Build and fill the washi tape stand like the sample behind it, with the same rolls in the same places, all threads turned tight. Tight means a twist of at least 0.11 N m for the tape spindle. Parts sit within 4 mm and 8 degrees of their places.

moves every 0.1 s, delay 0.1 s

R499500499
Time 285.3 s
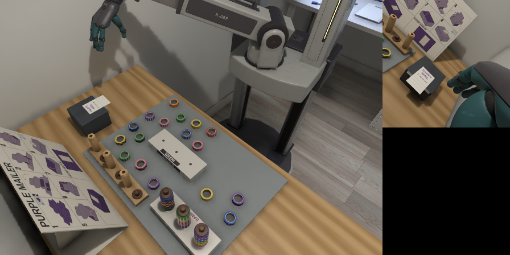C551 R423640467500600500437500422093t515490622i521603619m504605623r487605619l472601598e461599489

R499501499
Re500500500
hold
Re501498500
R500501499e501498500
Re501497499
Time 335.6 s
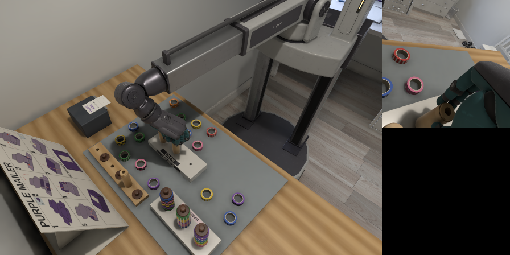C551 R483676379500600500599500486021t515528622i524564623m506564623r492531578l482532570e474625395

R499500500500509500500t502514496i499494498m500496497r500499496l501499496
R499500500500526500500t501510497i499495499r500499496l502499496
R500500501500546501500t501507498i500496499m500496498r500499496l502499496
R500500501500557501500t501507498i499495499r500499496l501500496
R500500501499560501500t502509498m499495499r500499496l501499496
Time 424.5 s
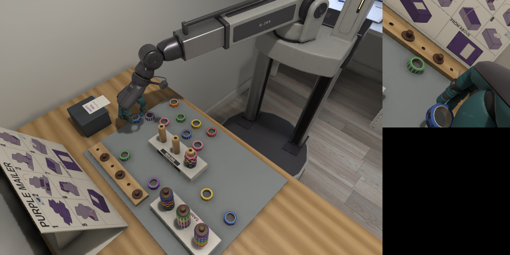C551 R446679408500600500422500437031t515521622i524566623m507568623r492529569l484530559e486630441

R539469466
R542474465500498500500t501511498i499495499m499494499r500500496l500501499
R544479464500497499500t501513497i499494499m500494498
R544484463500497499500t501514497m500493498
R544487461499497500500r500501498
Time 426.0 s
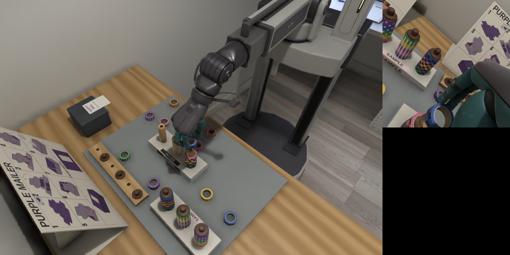C551 R495662367500600500428500431031t515521622i524566623m507568623r492529564l483531556e528614408

hold
R498500500t501512497i499495499m500494498
R498500500t501514497i499494499m500493498
Ri499493499
hold
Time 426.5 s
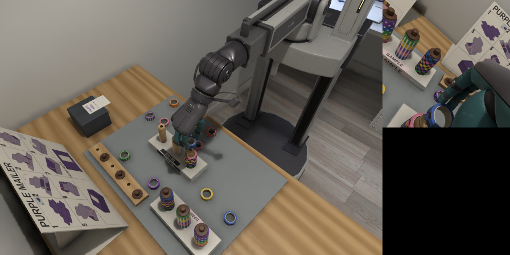C551 R495662367500600500428500431031t515521622i523567623m506568623r492529564l483531556e528614408

hold
R499511499t500511497i500494499m500494498
R499522498t500510498i500495499
R499524498t500509498m500495498
R499519499i499496499
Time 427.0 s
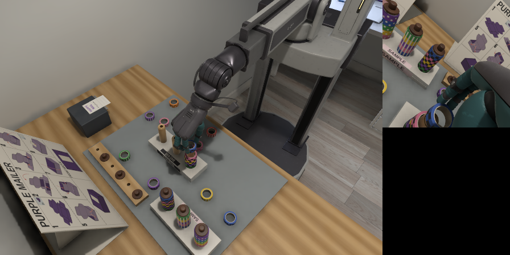C551 R495668366500600500428500431031t515521622i524566623m506568623r492529564l483531556e528617408

R499516500
R499514500t501511497i499495499
R499509500t501513497i499494499m500493498
Rt501514497
Ri499493499
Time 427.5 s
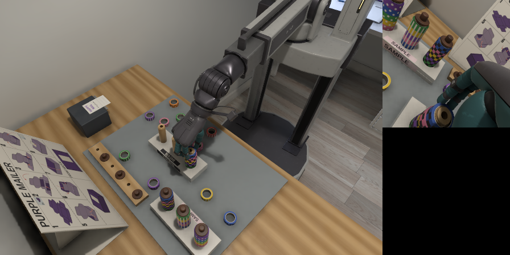C551 R495675366500600500428500431031t515521622i524567623m506568623r492529564l483531556e527624408

hold
Rt501511498i499495499m500494498
Rt500504499i500498499m500498499r500500499
R499500500500502500500t500499500i500501500m500501500r499500500l501500500
R499500500500503500500r499500500l499500500
R499499500500503500500i500501500m500501500r500500499l499500500
R500497500500502500500t500499500i500501500m500501500r501500500l500500501
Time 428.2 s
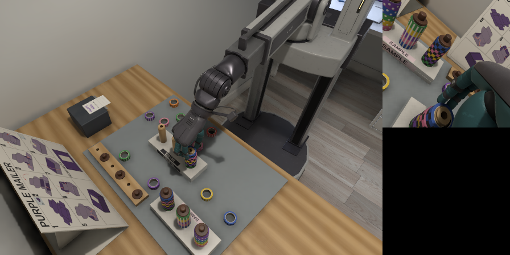C551 R495674366500600500426500433035t515519622i524568623m506570623r492529565l483531556e528624407

R499494502500504500500t500497500i500503500m500503500l501500500
R498486512500509500500t500494500i500508500m500508500r500500503l501500504
R496479525500515500500t500492500i500512500m500510500l501499506
R495481542500524500500t500495500r499501509l500500506
R493491553500533500500t500499500l499501509
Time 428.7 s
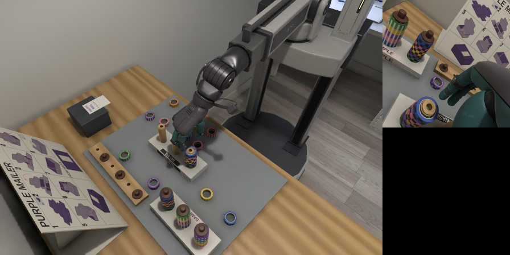C551 R494668373500600500415500447051t515513622i524578623m507579623r492529568l483531560e530619410

R493505556500538500500t500502500
R493518553501539500500r499502504l500501507
R494534544501537500500r500501503
R495545533501534500500r500501502
R497544519501526500500
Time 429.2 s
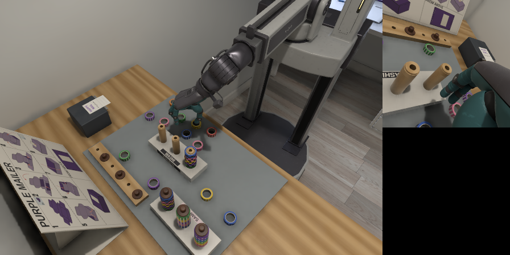C551 R491676399500600499400500509052t515514622i524581623m506581623r491531577l482532569e535623420

R498534508501516500500l500501501
R499520502501508500500
hold
hold
hold
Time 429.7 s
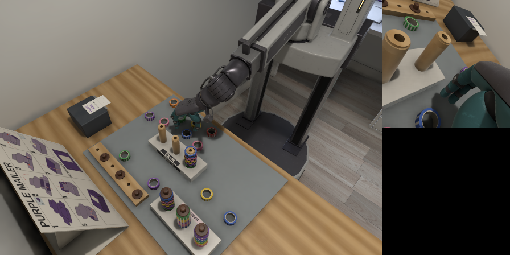C551 R491688403500600499405500530052t515514622i524581623m506581623r492531578l482532570e534634418

hold
R500508500501500500500t500501500m500498500
R500515500t500505500i500496500m500494500
R500518500t500508500i500493500m500491500
R500517500t500510500i500490500m500495500
R500513500t500508500i500495500m500495500
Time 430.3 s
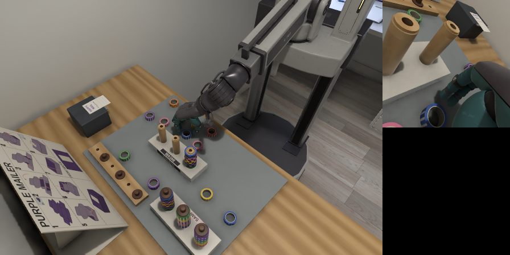C551 R491694403500600500405500530041t515519622i524576623m506574623r492531578l482532570e534638417

R500509500i500494500m500496500
Rt501498499i499494499m500495499
R499502500t501504498i499492499m500494499r500499496l501499498
Rt502510497i499491499m500494498l502499496
Rt501512497i500495499r500499496
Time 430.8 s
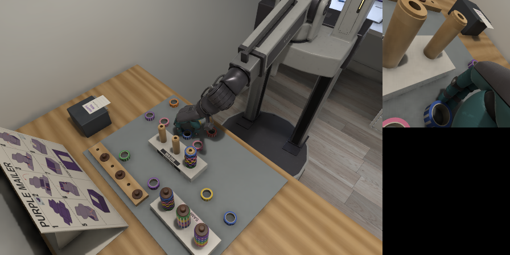C551 R492697403500600500405500530032t515521622i524569623m506568622r492531577l482532569e534642417

Rt501514497i499492499m500493498r500499496l502499496
Rr500499496l501499496
Rr500499496l501499496
R500500500r500499496l501499496
Rr500499496l501500497
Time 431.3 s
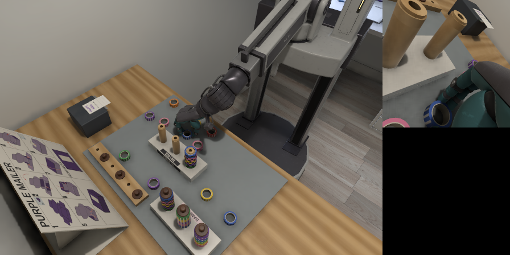C551 R492697403500600500405500530031t515522622i524569623m507567622r492529571l483530562e534642417

Rr500499496l501500497
Rt501512497r500499496
Rm499494499r500500496
R499492499500497499500t501511498m499495499l500501499
R499478499500492499500i500493499r500500497
R498462496500483500500t501510498i500494499r500500497l500501499
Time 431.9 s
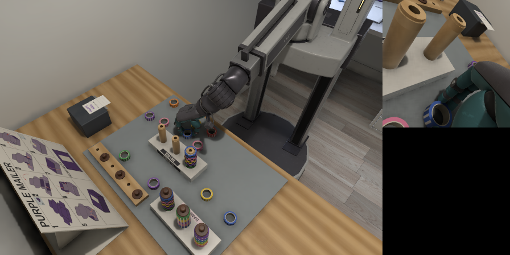C551 R492694403501600500404501527031t515522622i524568623m506567623r492528566l484530558e534641417

R496451491500471500500t501509498m500496498
R493448485500463500500t501508498i499495499
R491451479500460500500t500507499m500497499r499501498l500500501
R488457471499459500500t501509498
R485464462499459499500t501513497i499494499m500496499
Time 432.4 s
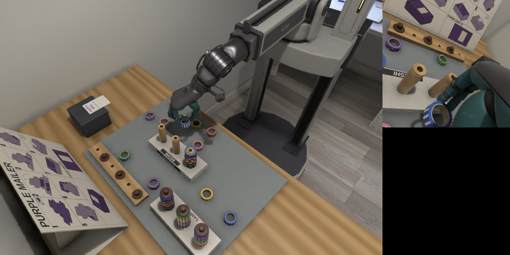C551 R489670396500600501405501470031t515521622i524568623m506567623r492529564l483531557e532621425

R484475460499465500500t501514497m500495499
R486491465499475500500t501514497i499492499m500494498
R491501476499486500500t501512497
R495503489t501510498i499492499m500494498
R498501497t501508499i499494499m500495499
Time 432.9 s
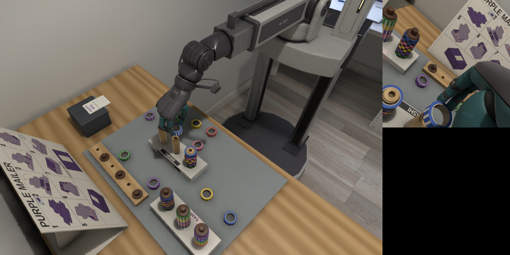C551 R483662380500600501428501431031t514522622i524568623m506567623r492529564l483531557e519613419

Rt501506499m500496499r500500499
Rt501505499i499496499m500497499r500501500l501500503
R499506499t501504499r500501503l501500505
R497516499t500504499m500498499r500501504l501500506
R496522499t500507499r500500504l500500506
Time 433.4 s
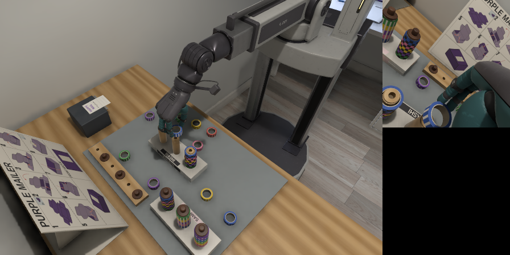C551 R483664379500600500428500431032t515520622i524568623m506566623r492530567l483531559e518614419

R497520500t501513497i500495499m500496499r499500500l500500502
R499520500t502516496i500493499m500495498r500500496l501500499
R500526500t502516496r500499496l501500497
R500533500t501514497i499493499r500499496l501500497
R500538500t501511498r500500496l501500498
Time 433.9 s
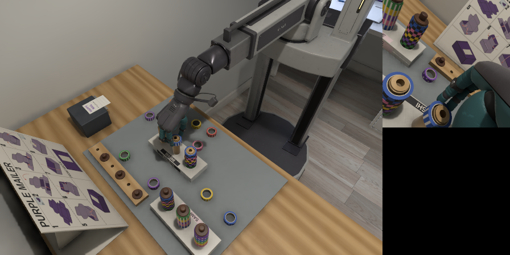C551 R482676379500600500428500431031t515522622i525568623m507567623r492529567l483530560e517624418

R500535500t501510498m499495499r500500496l501501498
R499525500t501509498i499494499
R499514500
Rt501508499m500496499
R500501500t501507499r499500499l501500502
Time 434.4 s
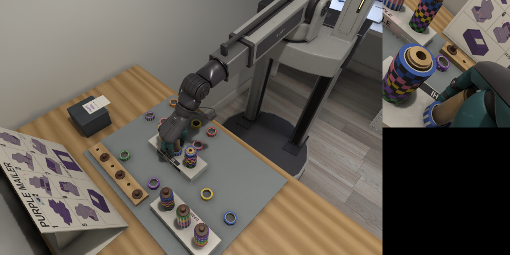C551 R482689379500600500428500431031t514521622i524568623m506567623r492529564l483531557e517636418

Ri499495499r499500500
Rt501507499r499500501l501500503
R500500500500499499500t501503500i499498500m500498500l500500501
R499500500500498499500t500501500i501500500m499500500r500500499l500500499
R499499500500497500500t500499500i501500500m500501500
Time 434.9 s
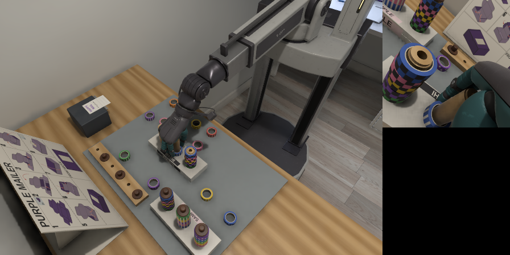C551 R482689379501600500428501430033t514520622i524569624m506567623r492529566l483531558e517636418

R499499500500497500500i500501500
R500498500500497500500t500499500m500501500
R499496500500497500500t500499500i499501500m500501500
R499485500t500495500i500505500m500505500l501500501
R499469500t500493500i500510500m500511500r500501506l500500502
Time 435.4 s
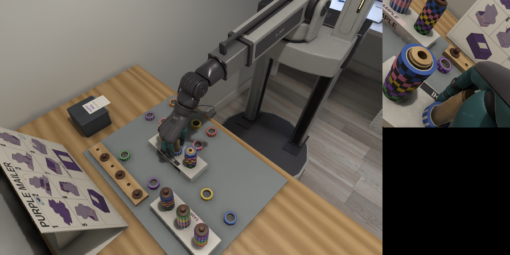C551 R482688379500600500432500427036t514519622i524570624m506569623r492529565l482531557e516635419

R498456505500499500500t501493500i500511500m500511500r500501507l500500505
R494450513500498500500t501496499i499507499r499501505l500501509
R489457529500497500500t501500499r499501508l500501507
R483472547500496499500t500502500l500501505
R480492558500495499500
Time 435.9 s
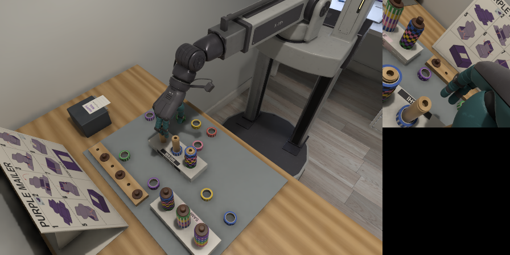C551 R479666388500600500435500424054t515512622i523581623m506581623r491530574l482531565e514618425

R479510560500494500500r500501502l500501505
R481527554500495500500
R484542544500496500500i500499500l500501502
R489548530501496500500l500500502
R494543516l500500501
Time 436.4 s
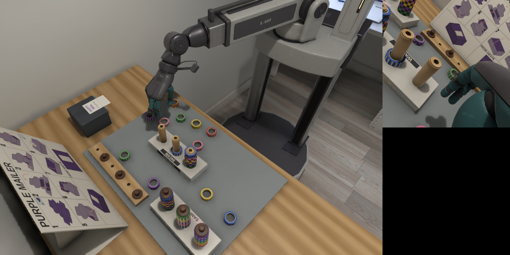C551 R470678415500600499442499419052t515514622i523581623m506581623r491532578l482532569e506624450

R498529505501499500500
R500513500
R500503499
hold
hold
R499507500t500503500i500495501m500495500
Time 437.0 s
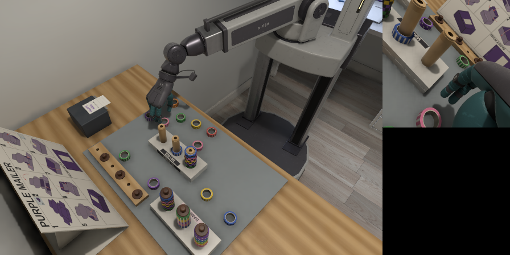C551 R470688418500600500443500418052t515514622i523581623m506581623r491532578l482532570e504634453

R499515500t500507500i500492501m500492500
R499518500t500510500i500489500m500494499
R499517500t500509500m501494500
R500513500t500506500m501495500
R500509500t500498499i500497499m500496499
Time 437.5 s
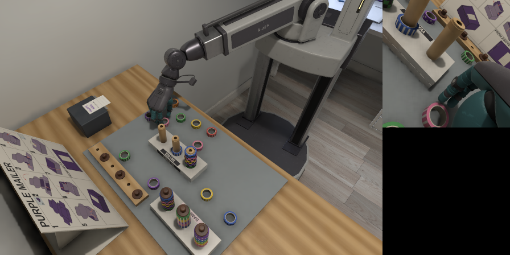C551 R469694418500600500443500418034t515523622i523570623m506573623r491532578l482532570e504640453

Rt501502498i500490499m500495498r500499497l501500498
Rt501506498r500499496l501499496
R499501500t502510498m500495499r500499496
Rt502512498i499493499r500499496l501499496
R499499499t502514497i498492499m500495499r500499496l501499496
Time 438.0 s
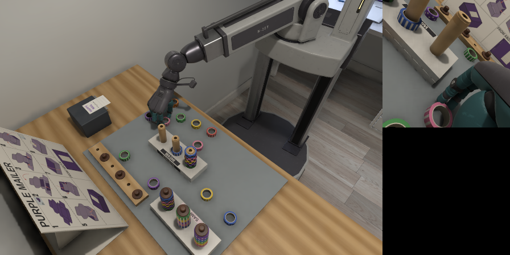C551 R469696418500600500443500418032t515520622i524567623m507568622r491531575l483531567e504641453

R500488499t502515497i498490499r500499496
R500474498500501500500m499494499r500499496l501500496
R501458494500503500500t502513497r500499496l501500496
R503450487500505500500t502511497i499492498m500496499r500499496
R507450476500506500500t502509498i499493499m500498499r500499496l500500497
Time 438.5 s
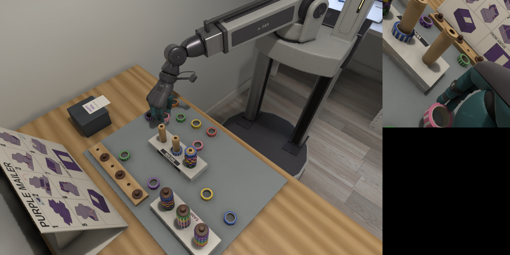C551 R470686417500600500442500419031t515521622i524566623m506566622r492529570l483531561e505633453

R511455466500506500500t501507499i499494499r500500496
R515464456500507500500t501507499m500499500l500500501
R517473450500507500500
R518483447500506500500r500501499l501500503
R518489448500505500500
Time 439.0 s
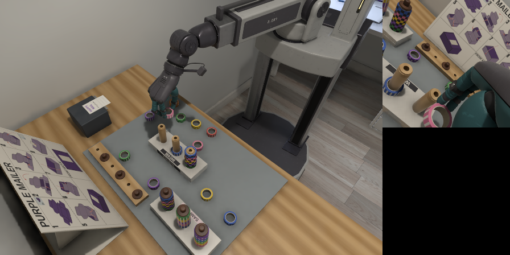C551 R476665399500600500432500426032t515519622i524566623m506566623r492529566l483531558e512616436

R515495457499504500500r500501499
R510499469t501507499r500500499
R505500484r499500500l500501502
R501500494500500500500t501506499i500495499l500501503
Rr499500500
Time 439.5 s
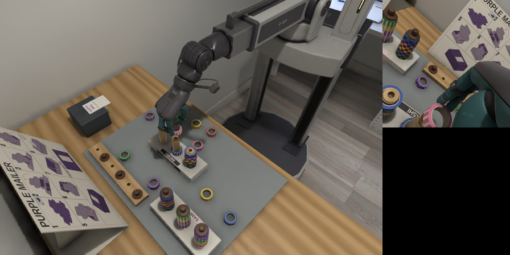C551 R483662380500600500428500430032t515519622i524566623m506566623r492529568l483531560e518613419

hold
R499502500t501507499i499495499
R497510499
R496518497499500500500
R496520498t502509499i499494499r500500499
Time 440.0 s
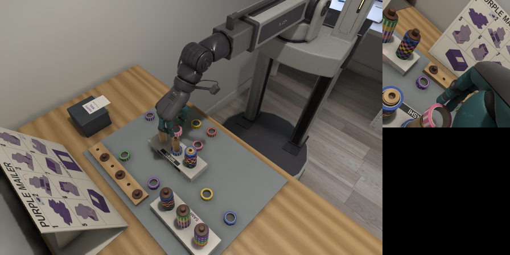C551 R483663379500600500428500430032t515519622i524566623m506566623r491529569l483531561e518615419

R498518499t502511498m500498499r500500498l501500500
R499519500i499493499r500500496l501500499
R500523500t501508499
R499529500t501507499i499493499
R499532500t501506499i499494499m500499500r500500499l501500501
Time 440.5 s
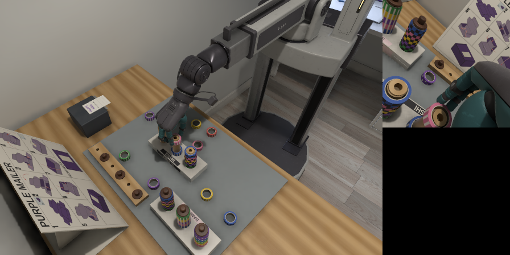C551 R482674379500600499428500430032t515520622i524566623m506566622r492529567l483531559e517624418

R499526500l501500502
R500516500t501506499r500500501l501500503
R500507500i499495499l500500503
Rr500500501l500500503
R499501500
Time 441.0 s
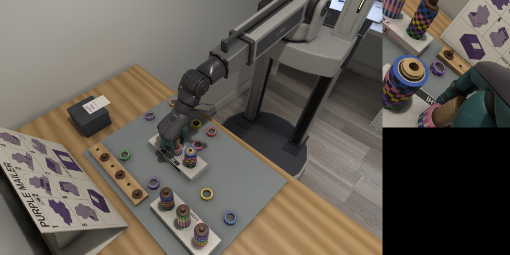C551 R482685379500600499428499430033t515518622i524566623m506566623r492529569l483531561e517633418

hold
Rt501505499i499496499
R499500500500501500500t500502500i500499500l501500500
R499499500500502500500t500499500i500501500m500501500l500500499
R500499499500503500500
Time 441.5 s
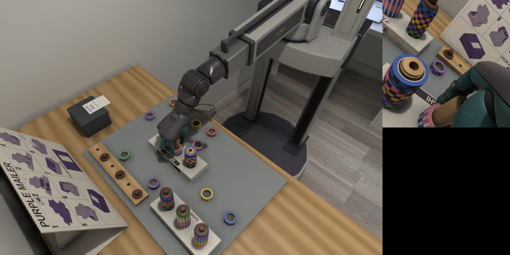C551 R482685379500600499428499431034t515517622i524566623m506566623r492529570l483531562e517633418

R500499499500503500500t500499500i500501500m500502500
R499498500500503500500t500499500i500501500
R499493500t500497500i500503500m500503500l500500501
R500480500500502499500t500495500i500508500m500509500r500500503l500500502
R498468501t500493499i500513499m500512500
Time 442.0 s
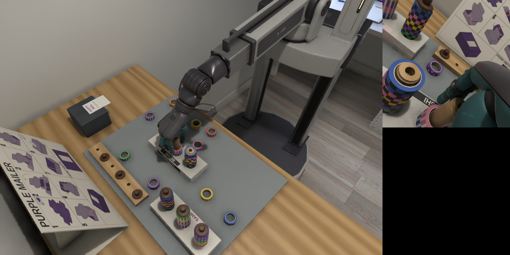C551 R482683379500600499425499434039t515515622i524569624m506569623r492529569l482531561e518632418

R493464511500500500500t500496499m500510500l500501502
R486467522t500499500r499502506l500502507
R478478537500499500500t500502500
R471490547t500503500r500501503l500501502
R468501552501498500500t500503500r500500502l500500502
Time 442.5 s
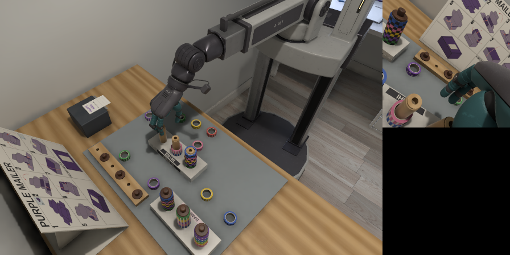C551 R475668390500600499425499434055t515512622i524581623m506581623r491531577l482532568e514619425

R469508552r500500501
R470515552500499500500l500500503
R470521550500499500500
R472529545
R477535538501499500500
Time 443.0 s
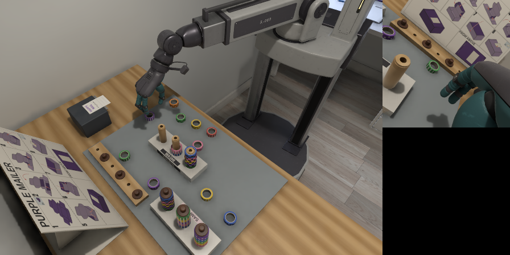C551 R460674417500600499426499432052t515514622i524581623m506581623r491531578l482532570e501623448

R485534525
R492528513
R497517505
hold
hold
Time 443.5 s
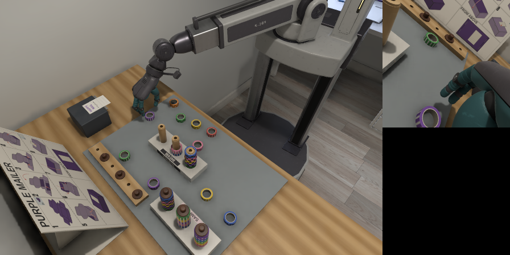C551 R454688427500600500427500432052t515514622i524581623m506581623r491531579l482532570e495635458

hold
hold
hold
R500499498
hold
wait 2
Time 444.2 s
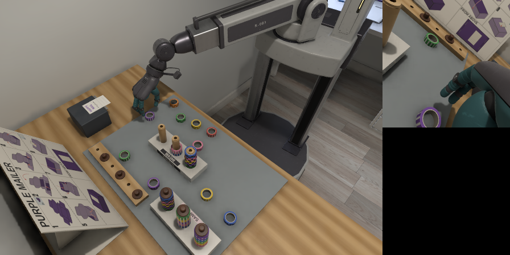C551 R455688426500600500427500432052t515514622i524581623m506581623r491531579l482532570e495635457

R499508499t500503500i500495500m500497500
R499515499500499500500t500507500i500491500m500493500
R499518499t500510500i500489500m500490500
R499517499t500509500i500495500m500495500
R499513499t500506500i500497500m500495500
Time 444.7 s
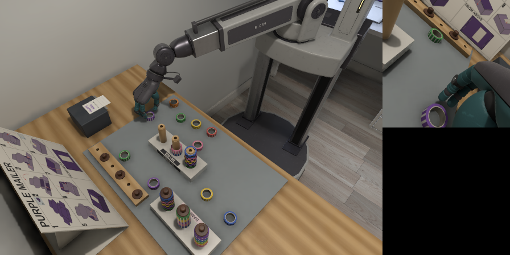C551 R454693426500600500427500431036t515521622i524572623m506573623r491531579l482532570e495639457

R500509500t500497499r500500499
R500505500t501502499i499495500m500494499r500499497l501500499
Rt501506498i499494500r500499496l501499496
Rt501510498i499494500m500494499r500499496
Rt501512497i499494499m500494499r500499496l502499496
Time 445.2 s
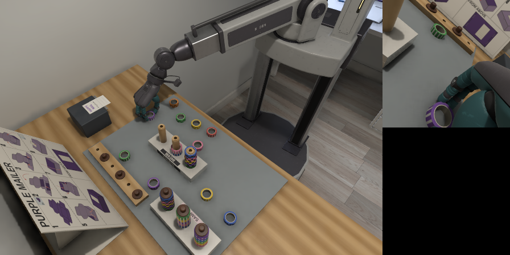C551 R454697426500600500427500431033t515521622i524569623m506569623r491531576l482532568e495642457

R500498499t501514497i499493499m500493499r500499496l502500496
R501485497t501515497i499492499m500492498r500499496
R503470493r500499496l501499496
R510459483t500513497r500499496l500499496
R518454470t500510498i500494499m499494498r500499496
